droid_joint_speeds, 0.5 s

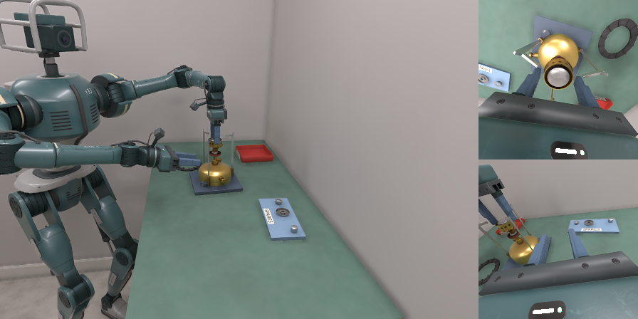R joints 88 25 -103 98 -4 -20 -86, 562 96 195, 59 78 -22, 80 -60 1, 39. L joints 111 52 -105 88 -78 92 -102, 502 313 199, 0 0 -100, -69 72 0, 66. Torso joints 409. Base. Camera 1127 -662 590, -43 82 -38, 88 48 4

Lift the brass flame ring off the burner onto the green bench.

[0.00, 0.00, 0.00, 0.00, 0.00, 0.00, 0.00, 0.64, 0.00, 0.00, 0.00, 0.00, 0.00, 0.00, 0.00, 0.60, 0.000, 0.000, 0.000, 0.000]
